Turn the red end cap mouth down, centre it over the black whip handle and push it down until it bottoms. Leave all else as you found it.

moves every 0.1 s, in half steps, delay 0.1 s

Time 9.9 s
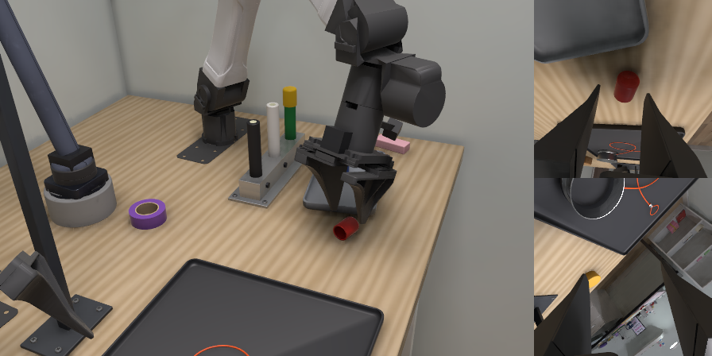C530 R455587321571568481562453563075 L524612406475592471571497430046

L501502496471502528500
L498506500481502517500
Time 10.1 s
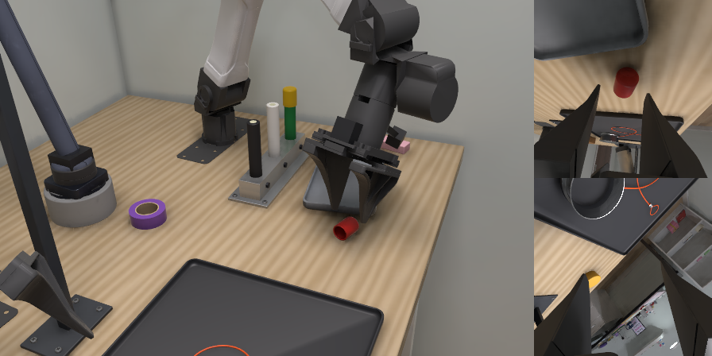C530 R455587321571568481562453563075 L524611406466586462571496430046

L498508500
hold
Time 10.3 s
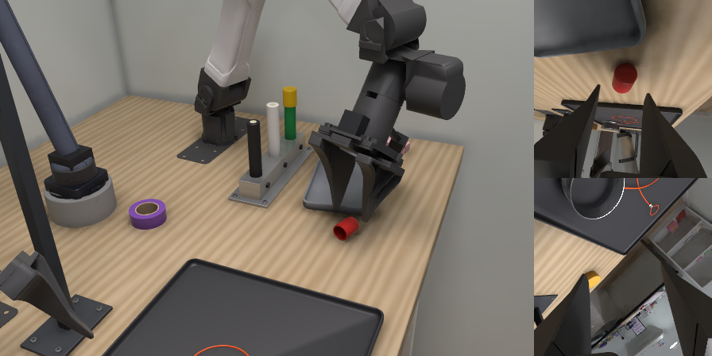C530 R455587321571568481562453563075 L524611405463582457571495429046

L498508502499500504500
hold
hold
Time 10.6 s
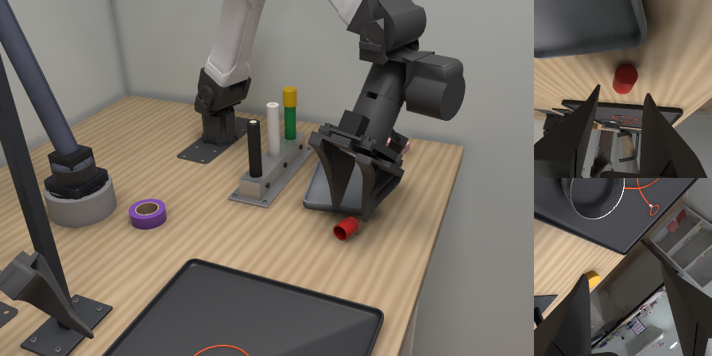C530 R455587321571568481562453563075 L525611405462582457571495429046

L493524495
L485540490501500504494
